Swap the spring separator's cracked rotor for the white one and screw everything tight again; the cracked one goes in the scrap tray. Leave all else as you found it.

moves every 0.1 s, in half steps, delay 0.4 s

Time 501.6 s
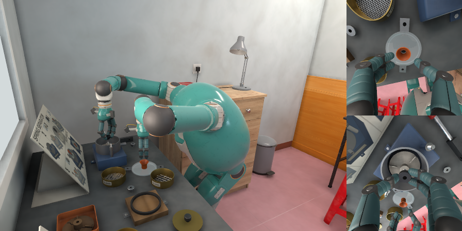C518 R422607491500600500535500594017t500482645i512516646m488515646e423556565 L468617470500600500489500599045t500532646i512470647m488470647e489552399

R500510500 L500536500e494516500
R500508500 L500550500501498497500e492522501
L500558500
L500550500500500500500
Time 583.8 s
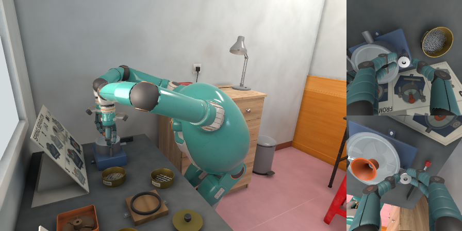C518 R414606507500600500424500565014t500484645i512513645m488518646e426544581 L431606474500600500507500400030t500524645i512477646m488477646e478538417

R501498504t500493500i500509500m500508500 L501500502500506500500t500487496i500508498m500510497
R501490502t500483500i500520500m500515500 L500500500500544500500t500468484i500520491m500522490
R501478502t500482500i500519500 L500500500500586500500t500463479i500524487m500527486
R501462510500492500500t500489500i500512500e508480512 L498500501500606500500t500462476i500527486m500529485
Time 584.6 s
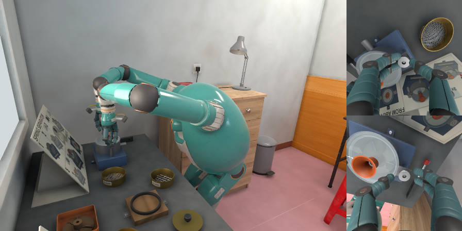C518 R414604508500600500424500565048t500467645i512531646m488532647e427543582 L431607474500600500476500403016t500518644i512485645m488484646e477540416

R520460595500454500500 L501498504500610500500e497510499
R519466591502458499500 L502498506500612500500
R518472581501462497500 L502498506500612500500
R514478563501470497500 L502498506500612500500
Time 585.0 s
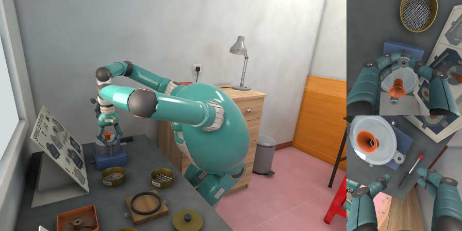C518 R416593518499600500413500549055t500463645i512535646m488535647e431538592 L431607474501600500413500451015t500517644i512485645m488484646e476544415

R509486544500478500500 L502498506500610500500
R504492524 L504498505500610500500e497510499
L504498505502612499500
R500500500502500499500 L504498505502612499500
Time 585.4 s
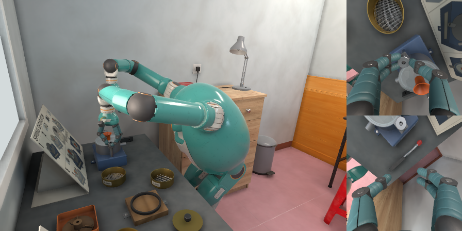C518 R420585537500600499402500519055t500463645i512535646m488535647e438539609 L430607474500600499405501530015t500517644i512485645m488484646e475547415

L505498502502612499500e501510496
L505498502500610500500
L505498502500610500500
L505498502502610499500
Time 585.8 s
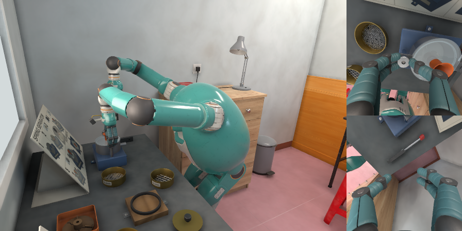C518 R421583543500600499400500509055t500463645i512535646m488535647e441539615 L430607475500600499456501590015t500517644i512485645m488484646e475550414

L504498501502612499500e501510496
L504498501500612500500
L504498501500610500500
L504498501500610500500
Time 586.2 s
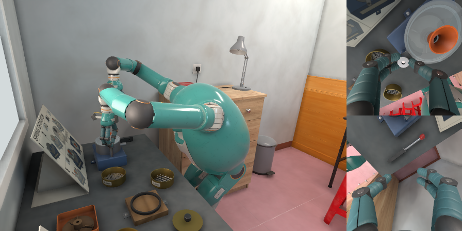C518 R421583543500600500400500509055t500463645i512535646m488535647e441540614 L431607475500600499535501594015t500517644i512485645m488484646e474553414

L502498499502604499500e498506501
L503498501501566497500
L503498501499526498500
hold
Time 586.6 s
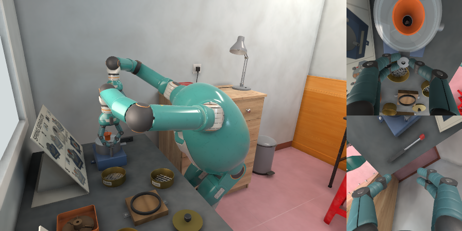C518 R421583543500600500400500509055t500463645i512535646m488535647e441539614 L431607475499600500592501539015t500517644i512485645m488484646e474555413

hold
L503498501500524500500
L503498501500546500500
L503498501502536499500
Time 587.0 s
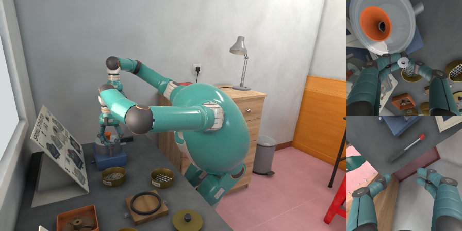C518 R421583543500600500400500509055t500463645i512535646m488535647e441539614 L431607474500600500600500490015t500517644i512485645m488484646e474556413

hold
L500498500499504498500
hold
hold
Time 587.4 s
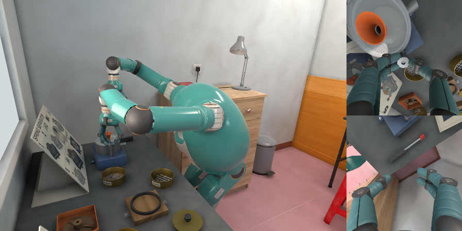C518 R421583543500600500400500509055t500463645i512535646m488535647e441539614 L431607474499600500597501474015t500517643i512485645m488484646e474557413

hold
hold
hold
L499498498t500464476m500532482
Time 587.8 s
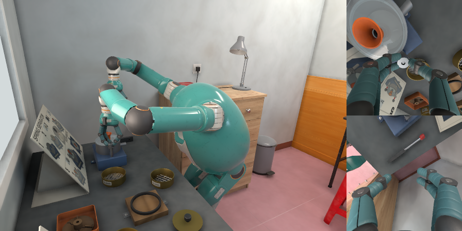C518 R421583543500600500400500509055t500463645i512535646m488535647e441539614 L431607475500600500595500468015t500517643i512486645m488483646e474557413

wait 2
Lt500480490i500514494m500517493
Lt500499500i500501500m500500501
Lt500501500i500499500m500499500
Lt500502500i500498500m500498500
Lt500503499i500497499m500497499
L501498497t500508500i500491500m500491499
L502488499t500519501i500481501m500483500
L502478499t500514502i500481501m500486501
L509462497500492500500i500489501
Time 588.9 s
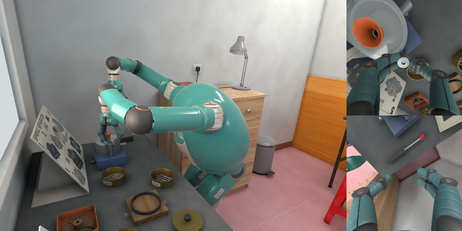C518 R421583543500600500400500509055t500463645i512535646m488535647e441539614 L431607475500600500595500468020t500519644i512483646m488481647e474557413

L522448490500480500500m500497500
L547444477500466500500
L571450467500456500500i500501500
L584456460500450500500e562464448
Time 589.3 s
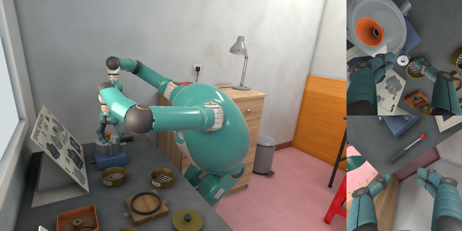C518 R421583543500600500400500509055t500463645i512535646m488535647e441539614 L431604474500600500595500468049t500534645i512468646m488468646e474556413

L587460459500448500500e569462450
L582466463502452499500
L573472466501458497500
L557478474499468498500
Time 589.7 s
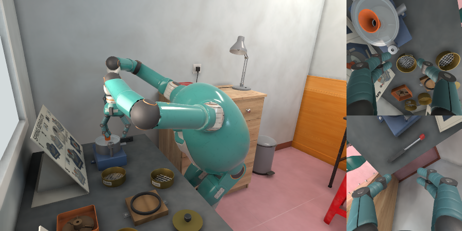C518 R421583543500600500400500509055t500463645i512535646m488535647e441539614 L441593470500600500599500490054t500536646i512464647m488465647e480550407

L540484482499478498500
L520492491499488498500
L505498496
hold
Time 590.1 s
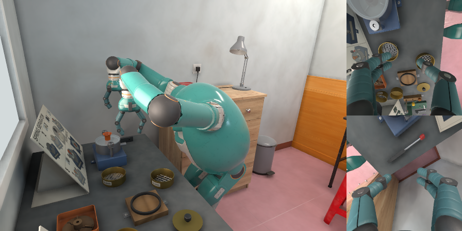C518 R421583543500600500400500509055t500463645i512535646m488535647e441539614 L458586461499600500597501525054t500536646i512465647m488465647e495544397

hold
hold
hold
hold
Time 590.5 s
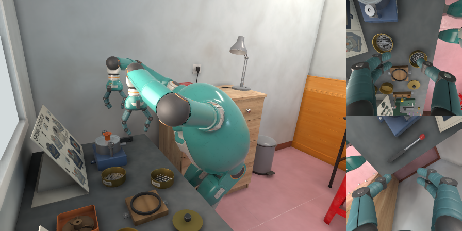C518 R421583543500600500400500509055t500463645i512535646m488535647e441539614 L464584459499600500594501535054t500536646i512465647m488465647e500542395

L500502500
hold
hold
hold
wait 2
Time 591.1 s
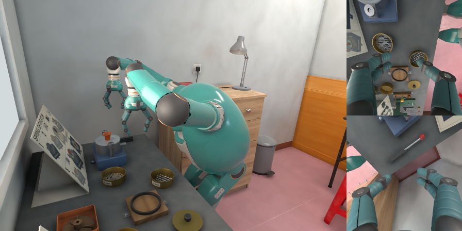C518 R421583543500600500400500509055t500463645i512535646m488535647e441539614 L464584459500600500594500535054t500536646i512465647m488465647e499542395

hold
hold
hold
hold
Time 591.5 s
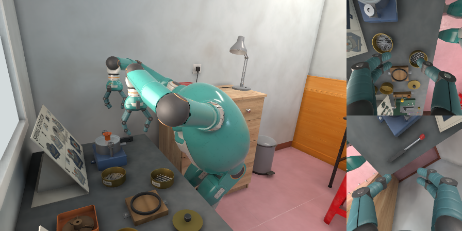C518 R421583543500600500400500509055t500463645i512535646m488535647e441539614 L464584459500600500594500535054t500536646i512465647m488465647e499542395

hold
hold
hold
hold
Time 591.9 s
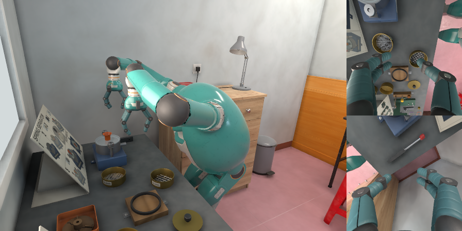C518 R421583543500600500400500509055t500463645i512535646m488535647e441539614 L464584459500600500594500535054t500536646i512465647m488465647e499542395

done
